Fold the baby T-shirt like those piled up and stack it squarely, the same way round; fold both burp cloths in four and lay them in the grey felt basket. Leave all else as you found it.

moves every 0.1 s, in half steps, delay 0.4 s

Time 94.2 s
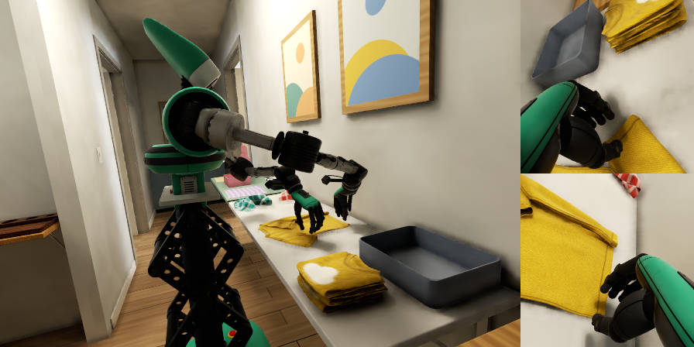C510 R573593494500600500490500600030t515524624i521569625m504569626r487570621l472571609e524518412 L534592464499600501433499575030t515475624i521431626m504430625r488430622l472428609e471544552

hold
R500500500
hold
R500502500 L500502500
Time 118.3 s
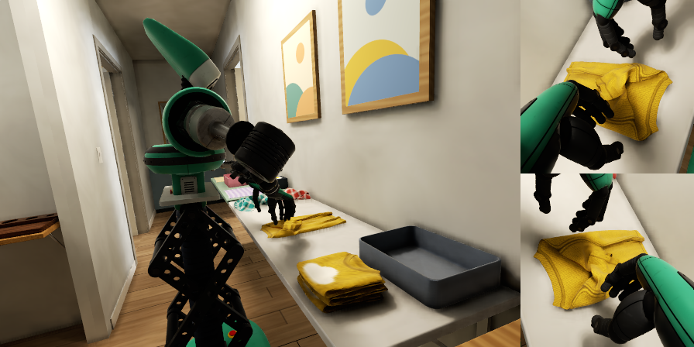C510 R509585479500600500555500583034t515522624i521572625m504571626r488572622l472574609e503513376 L496586512500600500406500535034t515478625i521429625m504428626r488428622l473426609e428534594

R497540501 L499538497
R500528500 L498526499
R500514500 L500514500
L500506500
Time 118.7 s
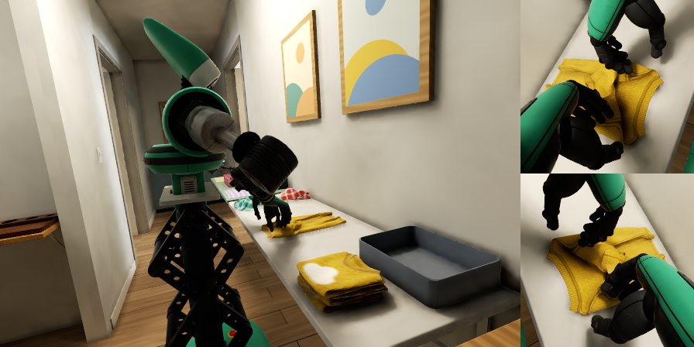C510 R505593481500600500557500582034t515522624i521572625m504571626r488572622l472574609e504520380 L495593509499600500406499533034t515478625i521429625m504428626r487428622l472426609e428539591

hold
hold
hold
hold
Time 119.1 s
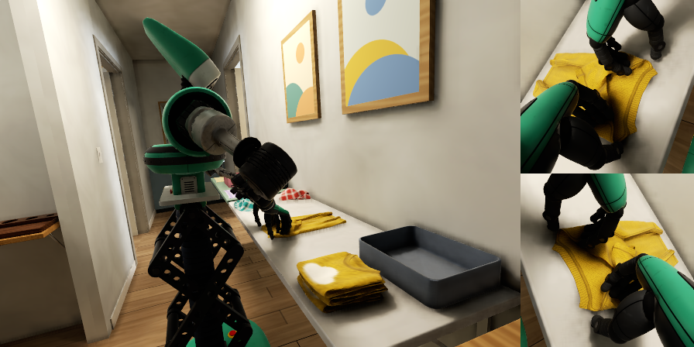C510 R505600482500600500557500582034t515522624i521572625m504571626r488572622l472574609e503523381 L495600509499600500406500533034t515478625i521429625m504428626r487428622l473426609e427540589

R500502500 L500502500
R500504500 L500504500
R500506500m500501499 L500506500
R500506500 L500506500
L500506500
R499504497m501502501
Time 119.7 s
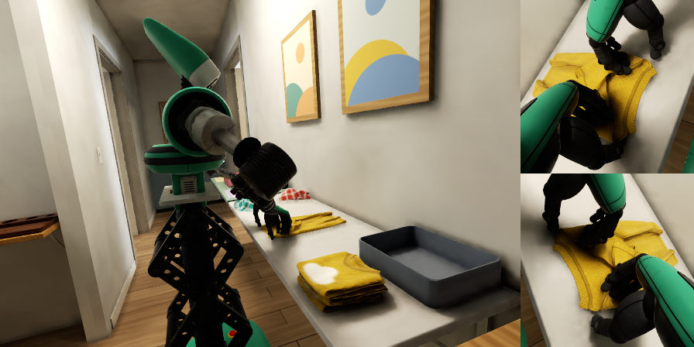C510 R505600482500600500557500582034t515522624i521572625m504571625r488572622l472574609e503523381 L495600509500600500406500533034t515478625i521429625m504428625r487428622l473426609e427540589

hold
L497506501
R500506500m500502502
Ri501500500
hold
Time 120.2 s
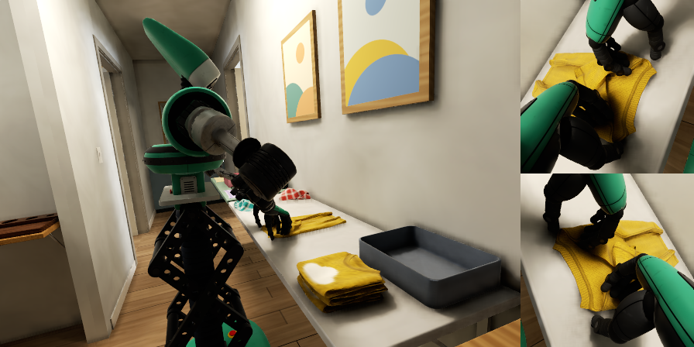C510 R505600482500600500557500582034t515522624i521571625m504571624r488572622l472574609e503523381 L496601509500600500406500533034t515478625i521429625m504429625r488428622l472426609e427541589

hold
Li500499501
Rt500505500i500496500m500497501r500495500l501495500 Lt500494500i500504501m500504501r500505500l500505500
Li500505500
Rt500505500i499496500m500496501r500495500l500495500 L499506502501500503500i500507500m500504501r500505500l500505500
Rt500504500i499495500m500496501r500495500l500495500 Lt500495500i500507500m500505500r500505500l500505500
Rt500504500m500496501r500495500l500495500 Lt500495500i500506500m500505500r500505500l500505500
Rt500504500i500495500m500496501r500495500l500495500 Li500507499m500505500r500505500l500505500
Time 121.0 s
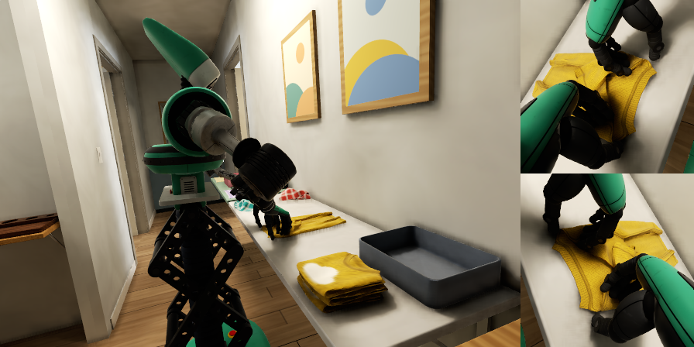C510 R505600482501600500557499582029t515524624i522569625m504569625r488569622l472571609e503523381 L495600509501600499406501533029t515475625i521431626m504431625r487431622l472429609e427541589

Rt500504500i500495500m500496501r500495500l500495500 Lt500495500i500508499m500505500r500505500l500505500
Rt500504500i500495500m500496500r500495500l500495500 Lt499495500r500506500l500505500
Rt500504500i500495500m500496500r500495500l500495500 Lt499495500i500506500m500504501r500506500l500505500
Rt500505500i500494500m500496501r500495500l500495500 Lt500494500i500506500m500504501r500506500l500505500
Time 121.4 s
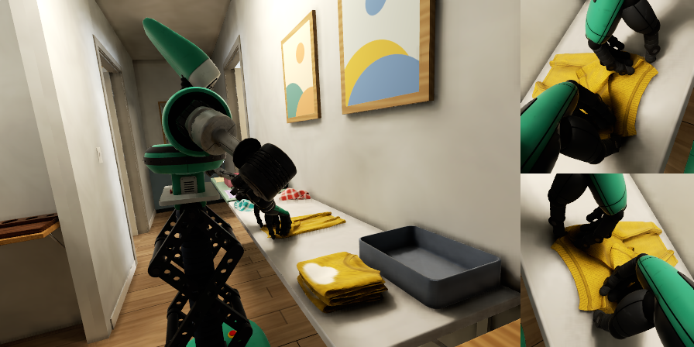C510 R505600482501600501557499582019t515530624i521564625m504563625r488563622l473565609e503524381 L496600509501600500406501533017t515469625i521438626m504437625r487437622l472435609e427541589

Rt499505500i500494500m500496501r500495500l500495500 Lt500494500i500506500m500505501r500506500l500505500
Rt499505500i500493500m500496501r500495500l500494500 Lt500494500i500507499m500505500r500506499l500505500
Rt500505500i500492499m500495500r500494500l500494500 Lt500492499i500507498r500506499l501505500
Rt500506500i500492498m499501500r500494500l500494500 Lt500492499m500500499r500505500l501505500
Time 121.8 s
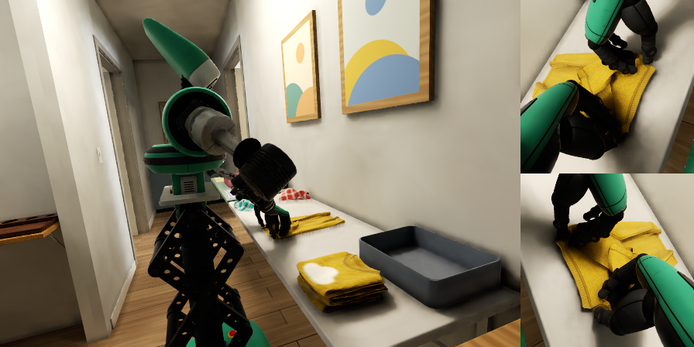C510 R505600482501600501557499582010t516534624i521559626m504559625r488557622l472559609e503524381 L496600509500600500406501533006t515464625i521445626m504441625r487443622l472441609e427541589

Rt500507500i500493498 Lt500489497i499505498m500503499l500504500
R499506496t500508499 Lt502476490i498511495m500507497
Rt501511496i499493498m500498500 Lt504464480i497518491m501511495
Rt503525489i498485494m501493498 Lt506461477i497521490m501512495
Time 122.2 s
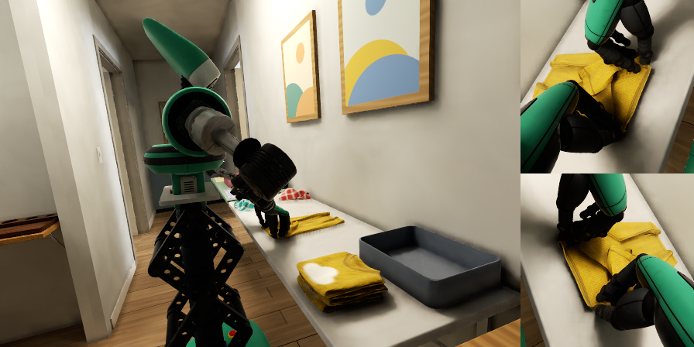C510 R505600482501600501557499582001t515538625i521553626m504554625r488551622l472552610e503524381 L496600509500600500406500533000t515460626i522451625m504445626r487450621l472448609e427541589

Rt505538479i497478489m501489496
R499506496t506539477i496476488m501490495 Lt507464478
Lm501513494
Lt507464478i497520489
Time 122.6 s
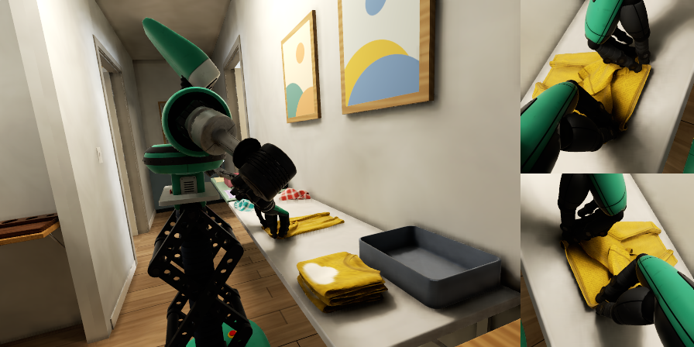C510 R505600482500600500557500582000t515540626i522552626m504555625r488547622l472549609e503524381 L495601509500600500406500533000t514456624i522451625m504444625r487453622l472451609e427541589

hold
R501508498
Lt508464479
R499506496
hold
L499508502
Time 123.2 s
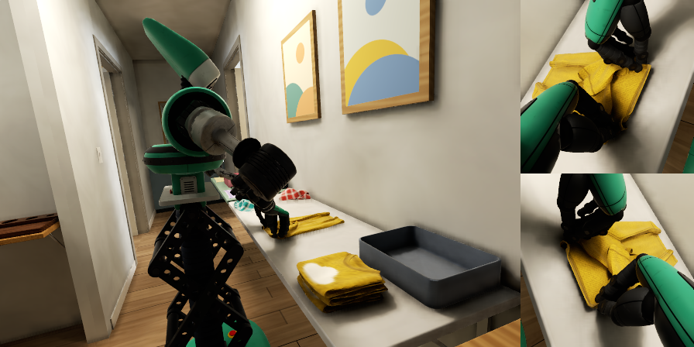C510 R505600482500600500557499582000t515544624i522551626m505555624r488547622l472549609e503523381 L495601509500600500406500533000t512455624i521453625m502444625r487453622l472451609e427541589

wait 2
R501494498 L501494504
R503482499 L503480503
R505470504 L508468503i497519490
R506464506499500502500 L508462501
R508460507 L509460503t508467480
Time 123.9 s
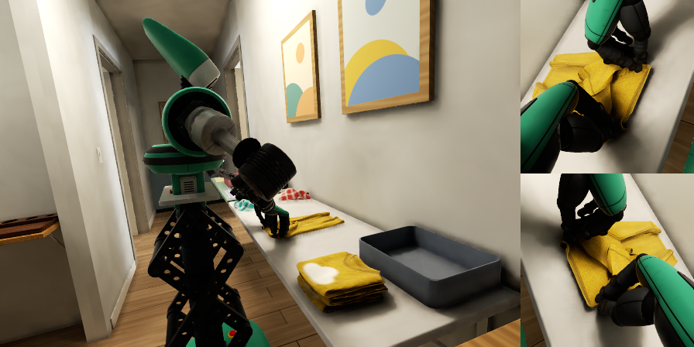C510 R505600482500600500557499582000t515544624i522551626m505555624r488547622l472549609e503523381 L495601508500600500406500533000t512455624i521453625m502444625r487453622l472451609e427541589

R511462506 L511460504
R513462506 L513462504
R517462506 L515462505
R518462508 L518464508
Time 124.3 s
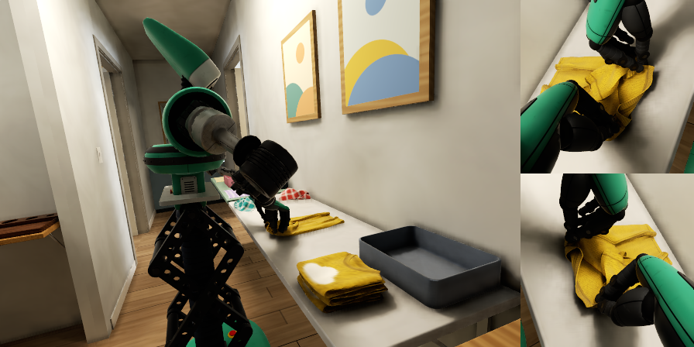C510 R506595482500600500557500582000t515544624i522551626m505555624r488547622l472549609e504521380 L497595509500600500406500533000t512451622i521454624m502443626r487453622l472451609e428540590

R520464509 L520464509
R520466509 L522466509
R522468509 L522468509
R523472512 L524472510
